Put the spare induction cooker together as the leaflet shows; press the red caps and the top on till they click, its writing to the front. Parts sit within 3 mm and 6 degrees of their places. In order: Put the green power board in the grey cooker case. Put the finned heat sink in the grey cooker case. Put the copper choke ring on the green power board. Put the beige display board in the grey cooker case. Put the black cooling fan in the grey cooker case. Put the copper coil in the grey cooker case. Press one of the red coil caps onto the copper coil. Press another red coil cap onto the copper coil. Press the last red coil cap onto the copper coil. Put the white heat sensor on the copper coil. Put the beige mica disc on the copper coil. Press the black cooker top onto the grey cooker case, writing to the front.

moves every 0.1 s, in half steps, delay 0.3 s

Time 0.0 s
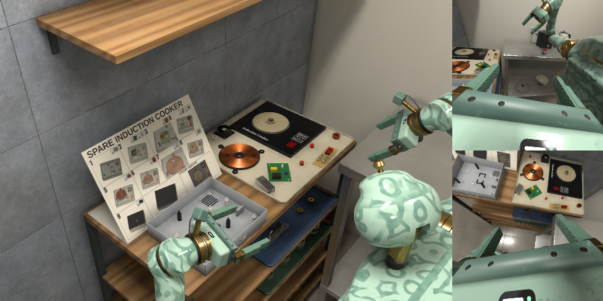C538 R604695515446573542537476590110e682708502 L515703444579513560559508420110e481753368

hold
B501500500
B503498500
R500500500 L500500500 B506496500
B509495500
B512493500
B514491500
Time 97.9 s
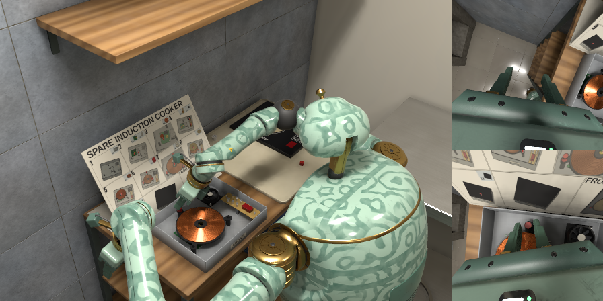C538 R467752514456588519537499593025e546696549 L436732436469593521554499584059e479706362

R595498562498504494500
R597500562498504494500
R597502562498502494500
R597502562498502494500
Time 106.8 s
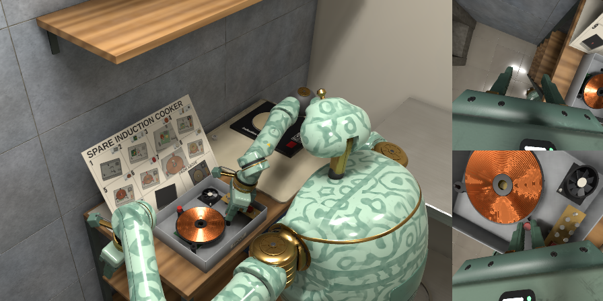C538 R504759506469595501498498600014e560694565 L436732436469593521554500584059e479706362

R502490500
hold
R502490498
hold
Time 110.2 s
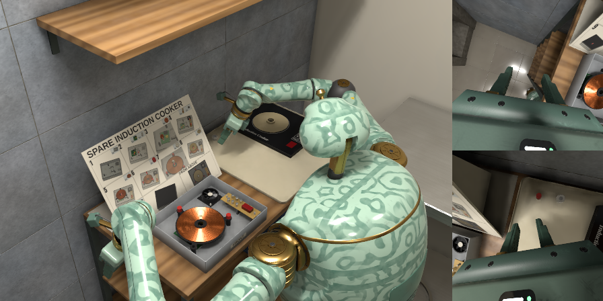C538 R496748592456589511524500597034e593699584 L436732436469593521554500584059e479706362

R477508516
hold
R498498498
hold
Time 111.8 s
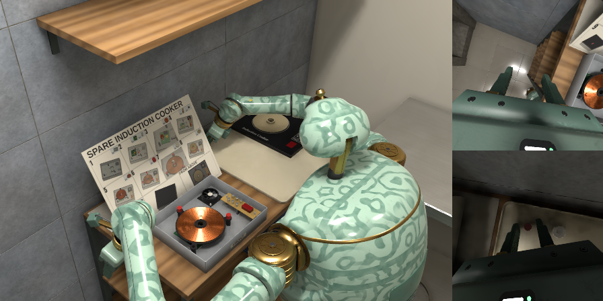C538 R482765604453587514528500596034e579711580 L436732436469593521554499584059e479706362

hold
hold
hold
hold
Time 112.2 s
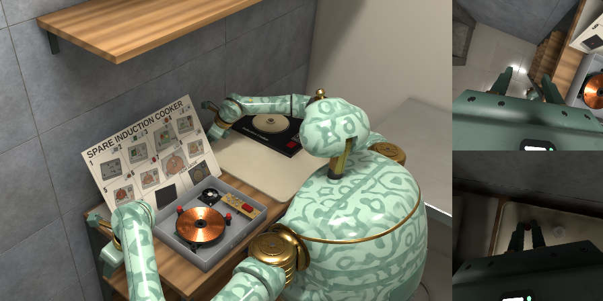C538 R482765604453587514528500596014e579711580 L436732436469593521554499584059e479706362

hold
R500476500
R502450498
R513426485502498500500
R528416470502494498500
R550436450500486496500
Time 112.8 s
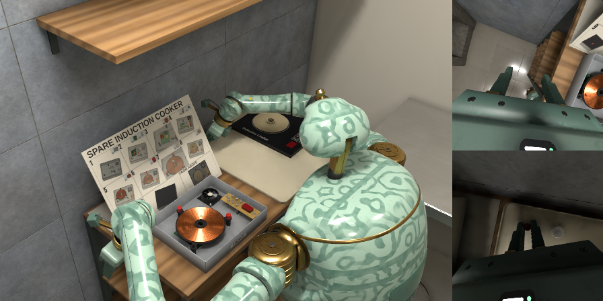C538 R482762604453587514528500596014e579710580 L436732436469593521554500584059e479706362

R566466428500480494500
R567486410499476492500
R554496399499474492500e539478507
R527500391499470492500
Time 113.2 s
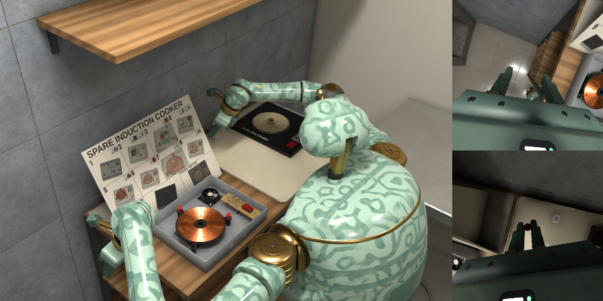C538 R490748596453588512522499598014e586701583 L436732436469593521554499584059e479706362

R505500385498468494500
R489500385498468494500
R481500385498468496500
R477498386498468496500
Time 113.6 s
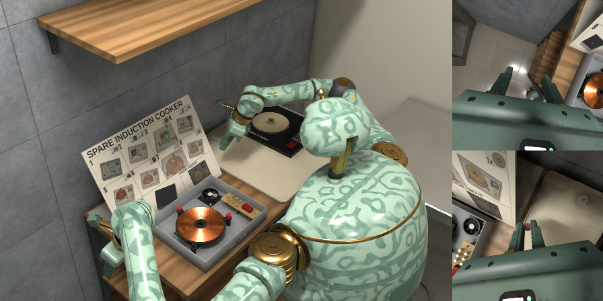C538 R498747574456590503501497600014e595696584 L436732436469593521554499584059e479705362

R477498388498468498500
R477498388498468500500
R479498385498468500500
R479498385498468500500
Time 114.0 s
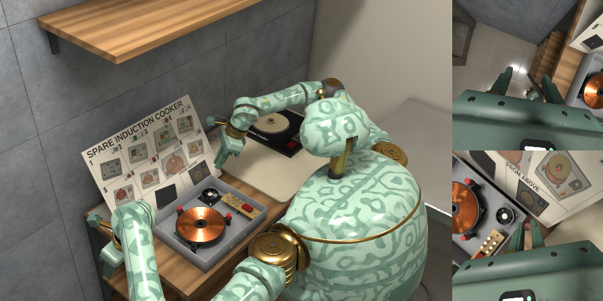C538 R494747549460591492478499598014e585695581 L436732436469593521554500584059e479705362

R477498388498468502500
R477496390496468502500
R477496390496470504500
R477496388496470504500
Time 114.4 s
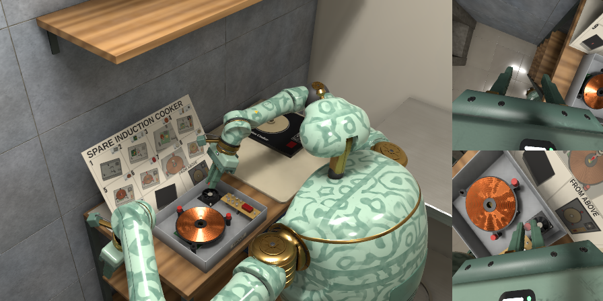C538 R489747525464591482455500589014e572695575 L436732436469593521554500584059e479705362

R477496388496470504500
R479498389495468506500
R479500393495470508500
R483514411495476506500
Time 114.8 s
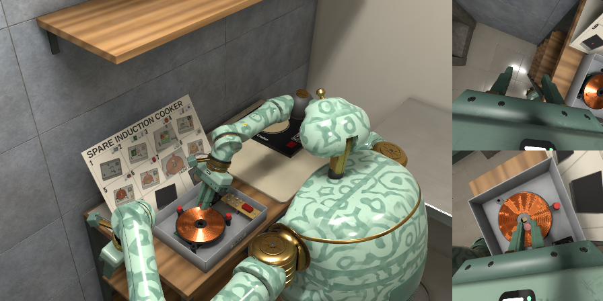C538 R483746500467590472436500577014e558696564 L436732436469593521554500584059e479705362

R487530435496484504500
R493536468498492504500
R499532490
R502520500
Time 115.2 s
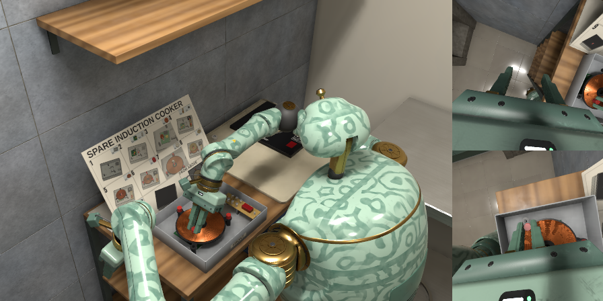C538 R479749479471588463421500562014e547699552 L436732436469593521554500584059e479705362

hold
hold
hold
R502504502
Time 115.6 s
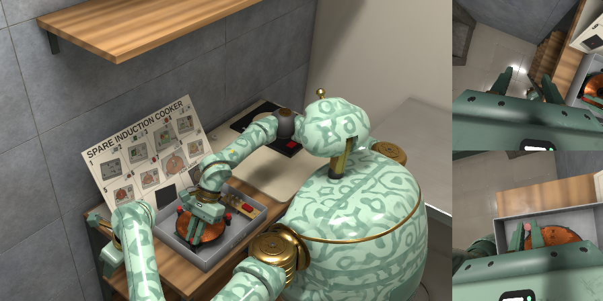C538 R478755477470588462420499560014e545704550 L436732436469593521554500584059e479705362

R502512500500500498500
R502516500
R502514500
hold
hold
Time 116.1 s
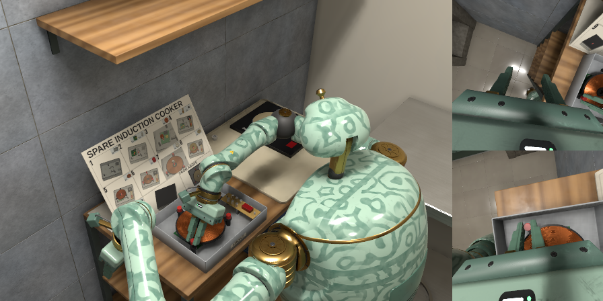C538 R478756477471588462420499560014e545705550 L436732436469593521554499584059e479705362

R500500500
hold
R502502500
R502508502
R500514500
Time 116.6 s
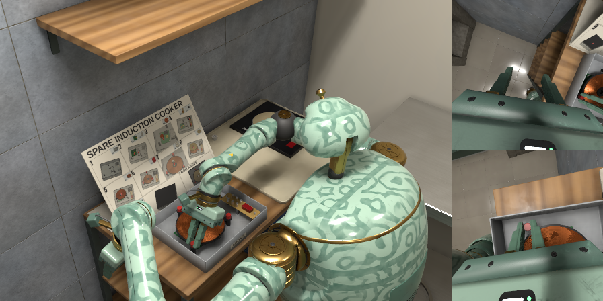C538 R479758477471588462420500560014e545706550 L436732436469593521554499584059e479705362

R500520500
R502526500
R502528500
hold
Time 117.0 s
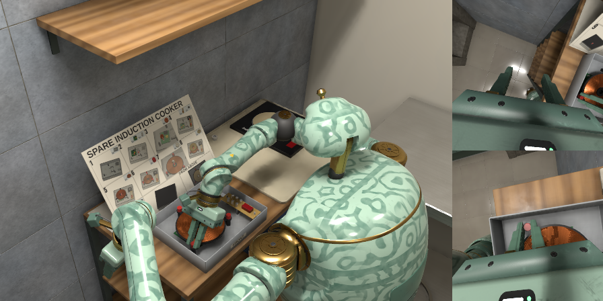C538 R479758477470587461420499560014e545706550 L436731436469593521554500584059e479705362

R500516502
R500508502
R500498502
R500492502
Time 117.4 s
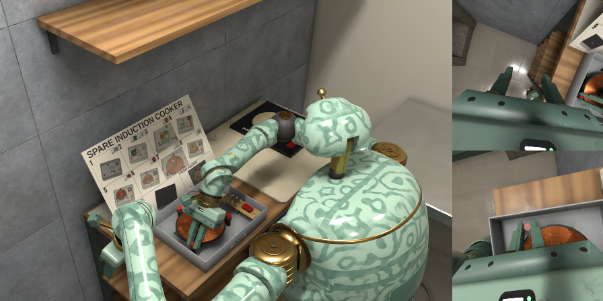C538 R479759477469587461420499560014e546707550 L436732436469593521554500584059e479705362

R500490502
R502490500
hold
hold
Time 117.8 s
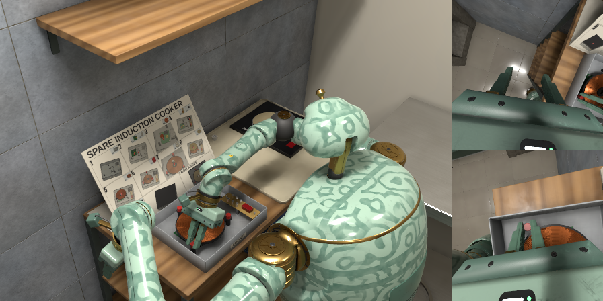C538 R478759477471588462420500560014e545706550 L436732436469593521554499584059e479706362

R502494500
R502492500
hold
hold
hold
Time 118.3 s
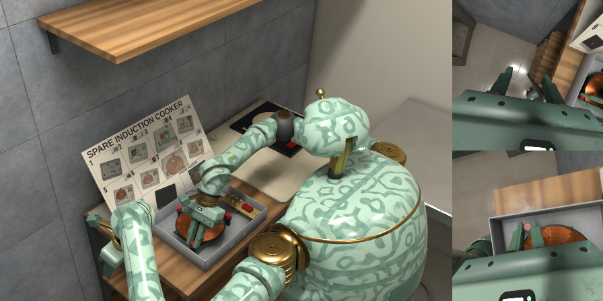C538 R479758477471588462420499560014e545706550 L436732436469593521554499584059e479705362

R502500500
R502504500
hold
hold
hold
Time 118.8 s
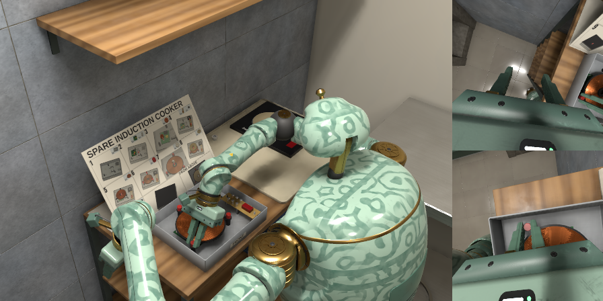C538 R478758477471588462420499560014e545705550 L436732436469593521554499584059e479705362

R502496500500500500510
hold
hold
hold
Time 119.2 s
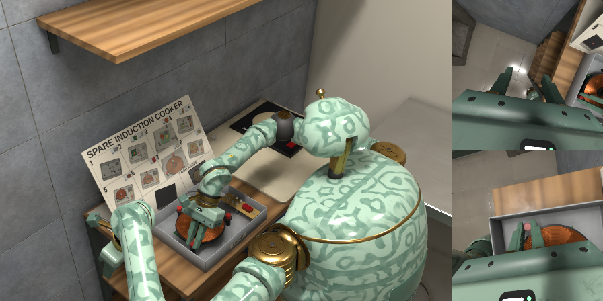C538 R478759477471588462420499560014e545706550 L436732436469593521554499584059e479705362

R502494502
R502484500
R500476498
R498472496
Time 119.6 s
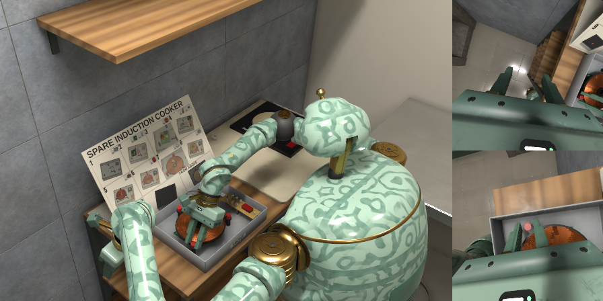C538 R479758477471588462420499560024e545706550 L436732436469593521554499584059e479705362

R496478496
hold
hold
hold
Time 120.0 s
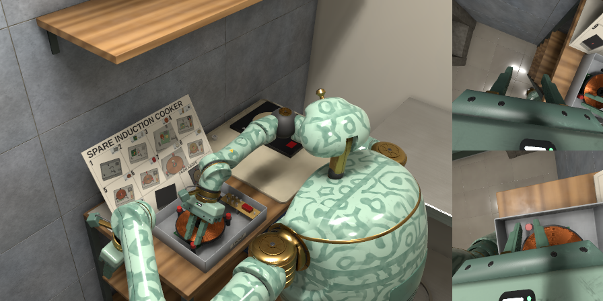C538 R478753477471588462420499560024e545703549 L436732436469593521554499584059e479705362

R502500500500500500476
hold
hold
hold
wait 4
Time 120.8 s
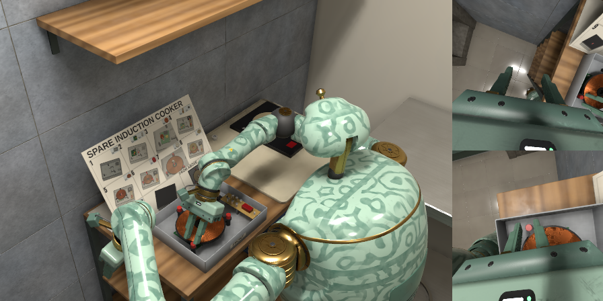C538 R478753476471588462420500560024e545703549 L436732436469593521554499584059e479705362

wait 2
R500504498
R500512498
R502516500
R502516500
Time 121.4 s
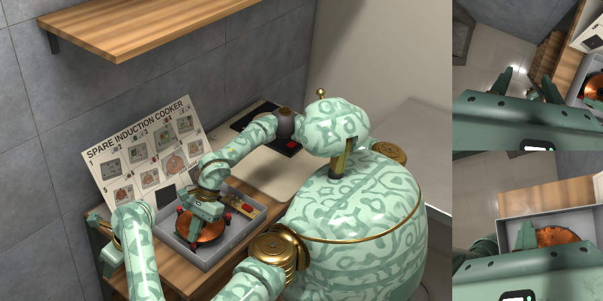C538 R478753476471588462420500560000e545703549 L436732436469593521554499584059e479705362

R502514500
R500518500
R500524500
R500530500
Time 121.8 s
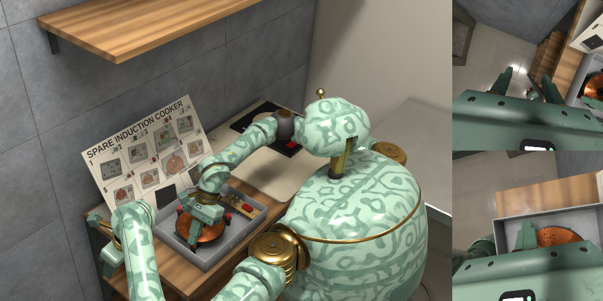C538 R478756476471588462420499560000e545704549 L436732436469593521554500584059e479705362

R500532498502500498500
hold
hold
hold
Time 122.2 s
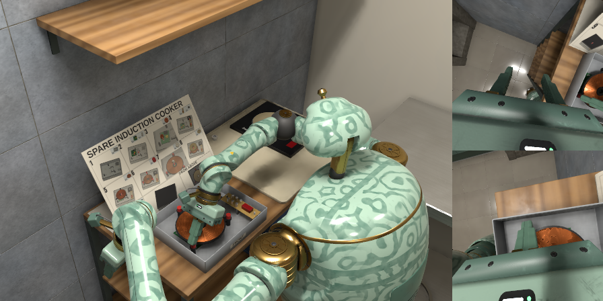C538 R478756476469587461420499560000e545705549 L436731436469593521554500584059e479705362

R500518500
R500504500
R500490498
R500478498500500498524
R502478500500500500500
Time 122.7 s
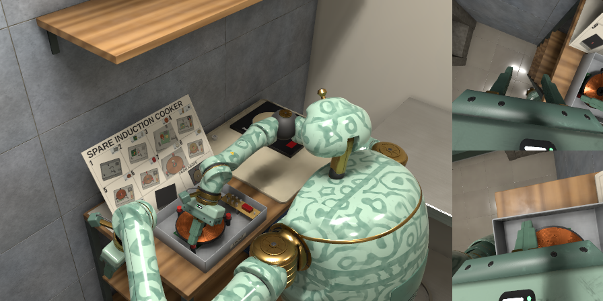C538 R478756476469587462420498560000e545705549 L436732436469593521554500584059e479705362

hold
R504508502
R504520504
R504524504
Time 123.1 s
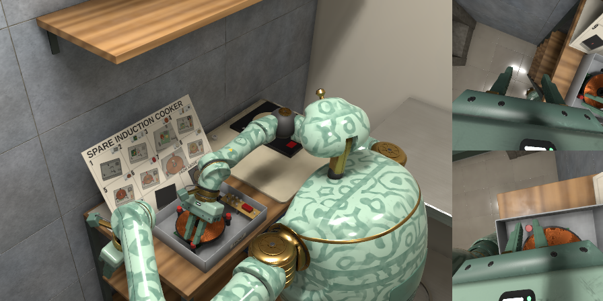C538 R478753476471588462420499560024e545703549 L436732436469593521554499584059e479706362

R502520502
R502512500
hold
hold
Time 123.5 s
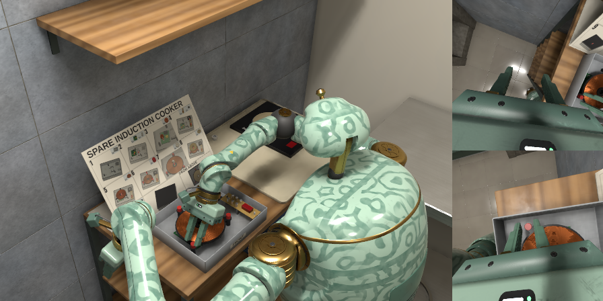C538 R479756477471588462420499560024e545704550 L436732436469593521554499584059e479705362

R502500500500500500476
hold
hold
hold
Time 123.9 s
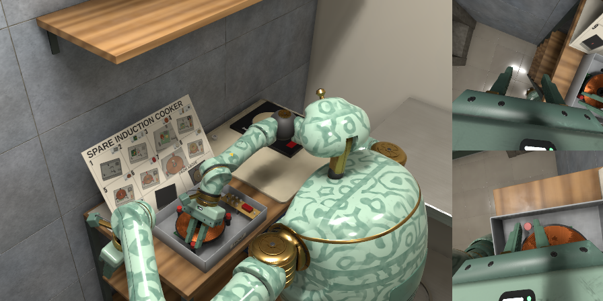C538 R479758477471588462420499560024e545705550 L436732436469593521554499584059e479705362

hold
R500498498
R500496498
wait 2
R500494500
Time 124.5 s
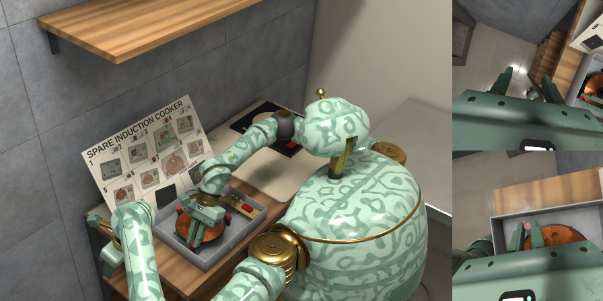C538 R479758477471588462420499560014e545705550 L436732436469593521554499584059e479705362

R500492500
hold
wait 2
R502502498
R502508498
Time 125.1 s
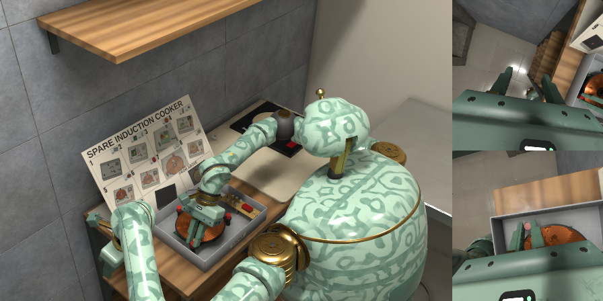C538 R479757477471588462420499560014e545705550 L436732436469593521554499584059e479705362

hold
hold
hold
R502506498500500500510
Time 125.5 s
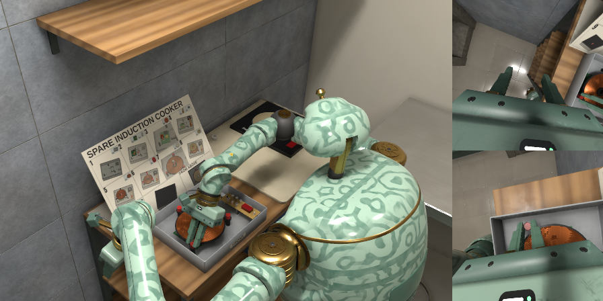C538 R478758477470588462420499560014e545705550 L436732436469593521554499584059e479705362

hold
R502502500
hold
R502494500
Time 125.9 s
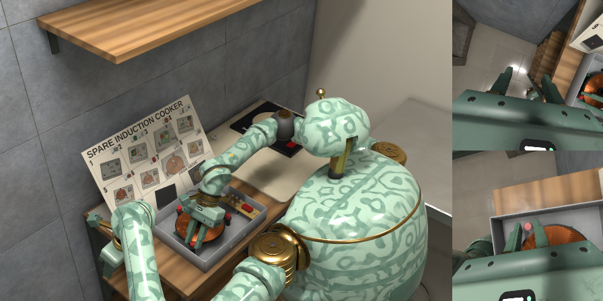C538 R478758477470588462420499560024e545706550 L436732436469593521554499584059e479705362

R502484500
R500476498
R496476496
R496484494
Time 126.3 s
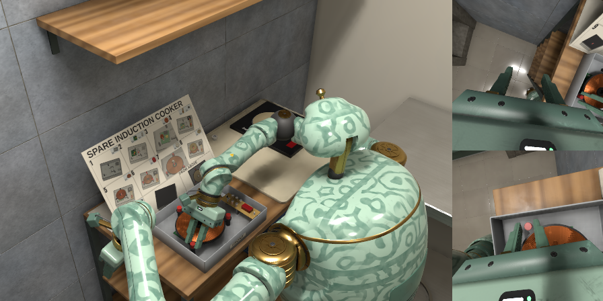C538 R479758477470588462420499560024e545705550 L436732436469593521554499584059e479705362

R498492496
hold
hold
R500500500500500500476
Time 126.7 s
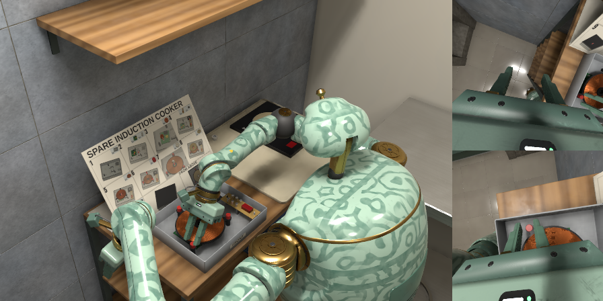C538 R478754476470588462420499560024e545703549 L436732436469593521554499584059e479705362

hold
hold
hold
hold
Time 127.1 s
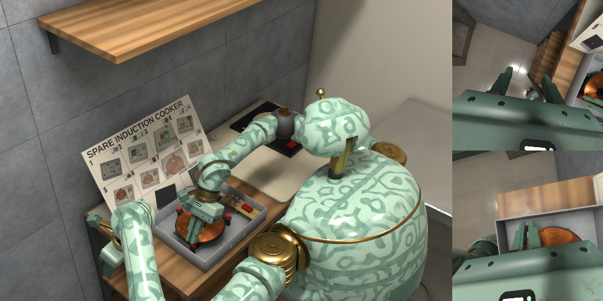C538 R478754476470588462420499560000e545703549 L436732436469593521554499584059e479705362

hold
R502506500
R502514500
R502516500
R500516500
R500520500
R500528500
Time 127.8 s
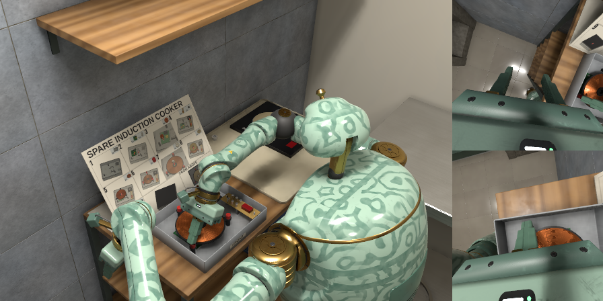C538 R478755476470588462420499560000e545704549 L436732436469593521554499584059e479705362

R500534500
R500540500
R498502500500500500510
R496502500500500498505
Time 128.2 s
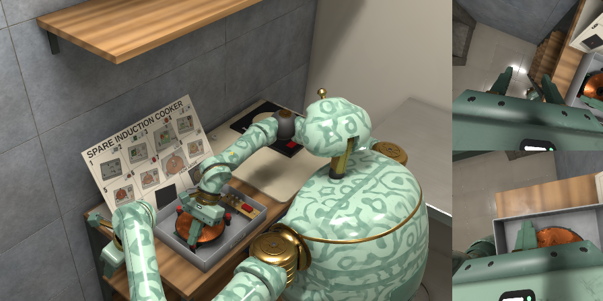C538 R478756476469587462420498560000e545705549 L436731436469593521554500584059e479705362

R496504500500500500500
hold
hold
R502502500
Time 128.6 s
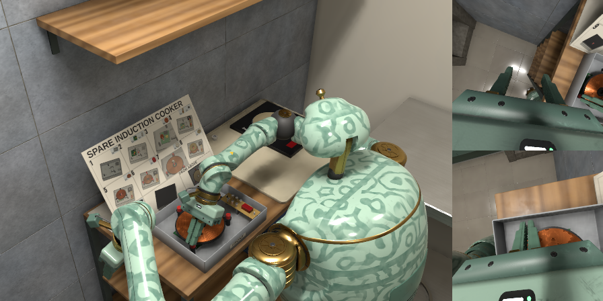C538 R477756476469586461420499560000e545705550 L435732436469593521554499584059e479706362

R502500500
R502498500
R504492500502500498500
R506486500504498496524
R504488500504498496500
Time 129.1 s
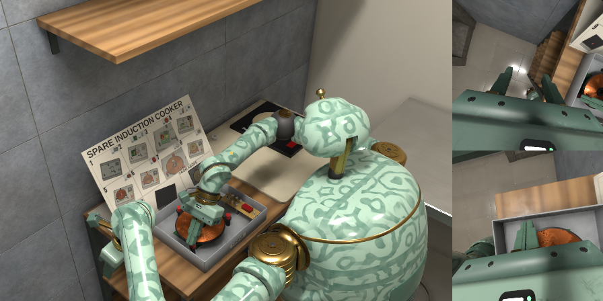C538 R477756476468586461420498560000e545705550 L436732436469593521554499584059e479705362

R502496500
R504506504
R508516505
R506520503
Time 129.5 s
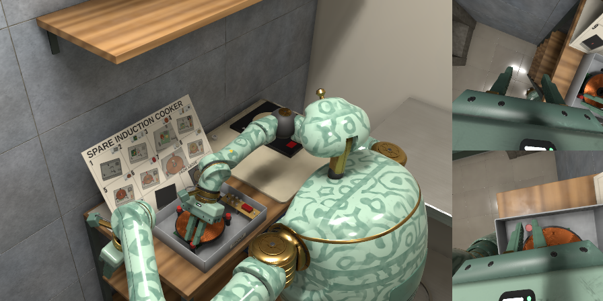C538 R478754476471588462420499560024e545703549 L436732436469593521554499584059e479705362

R502518500
R500510500
hold
R502500500
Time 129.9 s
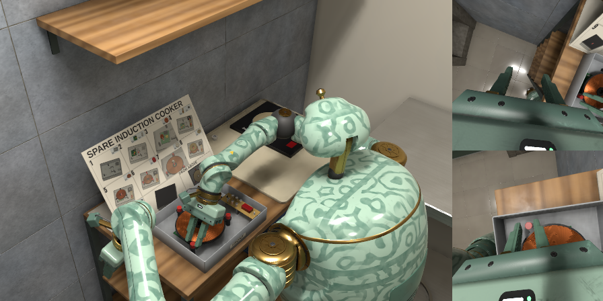C538 R479757477471588462420499560024e545704550 L436732436469593521554499584059e479705362

R502500500500500500476
hold
hold
hold
